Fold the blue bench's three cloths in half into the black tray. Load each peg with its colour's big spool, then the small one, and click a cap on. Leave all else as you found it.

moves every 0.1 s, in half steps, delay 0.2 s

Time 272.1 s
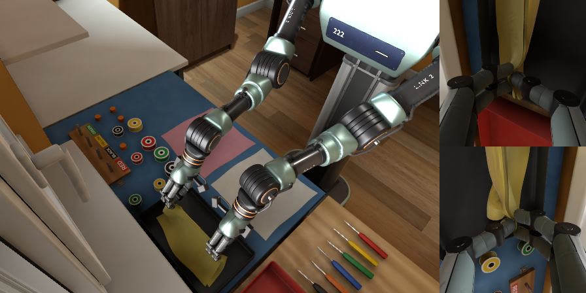C551 R472691354464587467435452441000t500494642i512508645m488508644e542633436 L504691318465588467565548559000t500506642i512494645m488494644e594631377

R515514513504500494500 L515514513504500494500
R515516513504500494500 L517516513504500494500
R515514515504500494500 L515514513504500494500
R515514515506500494500 L515514513504500494500
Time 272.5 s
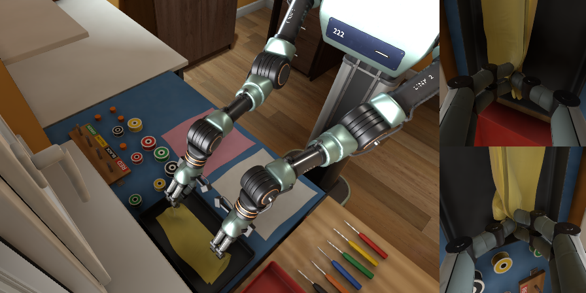C551 R475694357468590471433457439000t500494642i512508645m488508644e543634437 L507695321468590471567543561000t500506642i512494645m488494644e594632378

R513516513506500494500 L515516513506500494500
R513516513506500494500 L515516513506500494500
R513514513506500492500 L515514511506500494500
R511510511 L511512509504500494500
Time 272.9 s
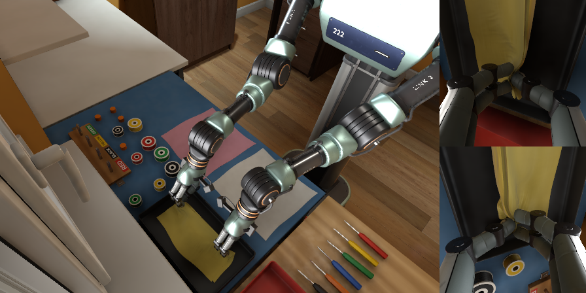C551 R478698359472593475432462437000t500494642i512508645m488508644e543635437 L510699323472593475569538562000t500506642i512494645m488494644e595633378

R505506508502500496500 L508506506502500496500
R504502504
L504498502
hold
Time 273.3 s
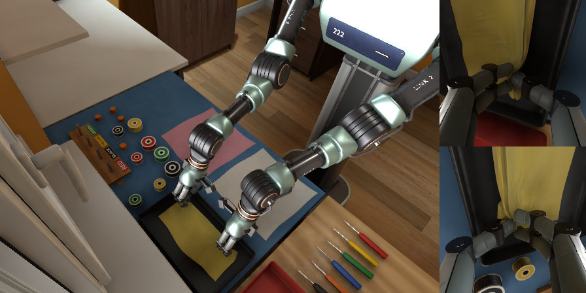C551 R480701361476594478430467436000t500494642i512508645m488508644e542635437 L512702325476594478570533564000t500506642i512494645m488494644e595632378

hold
hold
hold
R500498500 L504496500
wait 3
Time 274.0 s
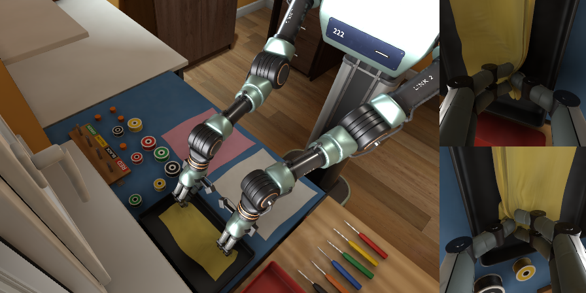C551 R480701361476595478430468436000t500494642i512508645m488508644e542634437 L512702325476594478570533564000t500506642i512494645m488494644e595632378

R500492502 L500492500
R496484498 L496484496
R490470493 L493470492502500498500
R489460489502500498500 L491458489
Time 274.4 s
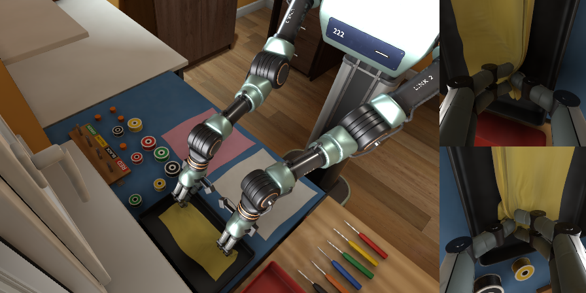C551 R479701361476595478430468436000t500494642i512508645m488508644e542634437 L512701325476594478570533564000t500506642i512494645m488494644e595632377

R489454489 L491454489502500496500
R492454494502500498500 L492454494
R496450498504500496500 L496450496502500498500
R500448500504500496500 L502450502504500496500
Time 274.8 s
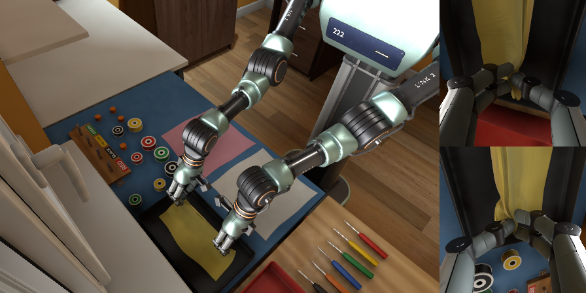C551 R477693358477595479430469436000t500494642i512508645m488508644e539630434 L509693322478595479571531564000t500506642i512494645m488494644e592627375

R502444504504500496500 L504444502504500496500
R506444506504500496500 L508446504504500494500
R506444506504500494500 L508446504504500494500
R508452506504500494500 L508448506504500494500
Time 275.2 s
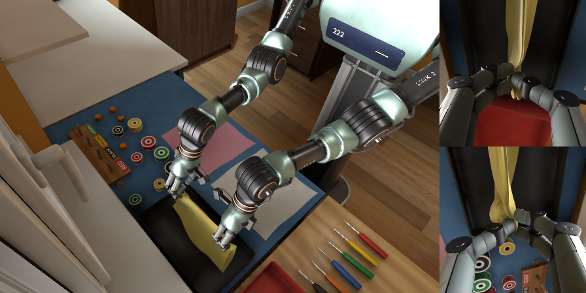C551 R477682358480596482429473435000t500494642i512508645m488508644e538626432 L509682322480596482571527565000t500506642i512494645m488494644e590625374

R507462508506500494500 L509460509504500494500
R511472511506500492500 L511472511506500492500
R519482517507500490500 L519482515510500493500
R526486526509500489500 L529486524513500491500
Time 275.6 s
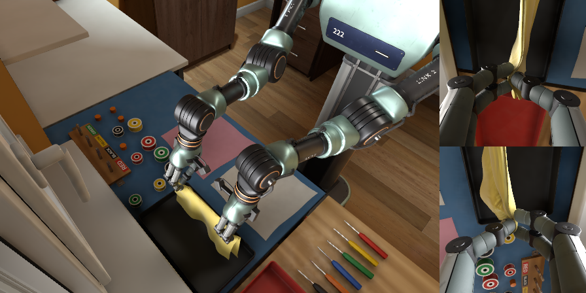C551 R478673359484598486428479434000t500494642i512508645m488508644e537624431 L511673324484598485572522566000t500506642i512494645m488494644e589622373

R536490534509500487500 L538492532513500491500
R540492537509500485500 L540492535513500491500
R540498537507500484500 L542498537513502491500
R536502534505500486500 L538500532512502493500
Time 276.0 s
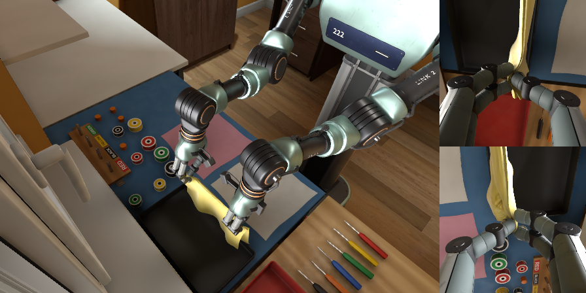C551 R484671365493599491426489433000t500494642i512508645m488508644e538625431 L517671329490599494573511567000t500506642i512494645m488494644e589624374

R532512532503500488500 L534512530512500495500
R530522530503498490500 L532524526510500497500
R521532519502498494500 L523532517506500498500
R511536511 L513534511
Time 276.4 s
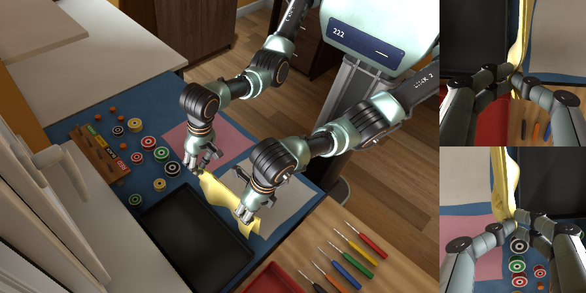C551 R492672372503600494426498433000t500494642i512508645m488508644e541631434 L524673336495600503574502567000t500506642i512494645m488494644e592629377

R504528504 L506528504
R502520504 L502520502
L502510500
R502500502
